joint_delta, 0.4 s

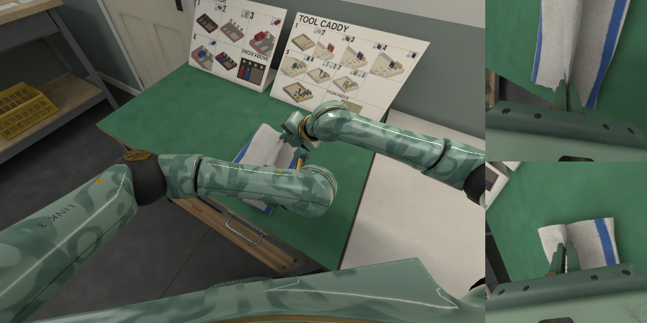R joints 53 50 -64 108 61 -69 -59, 541 -206 859, 52 22 -82, -55 -65 -53, 5. L joints 70 -15 -99 88 93 -142 113, 377 -97 858, 49 25 -84, -55 -65 -52, 4. Torso joints 320. Base. Head -8 56. Camera 143 -10 1344, 55 -8 -83, -14 -99 0

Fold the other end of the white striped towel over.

R450530509508438593481501 L481453461441488491515496 E501500
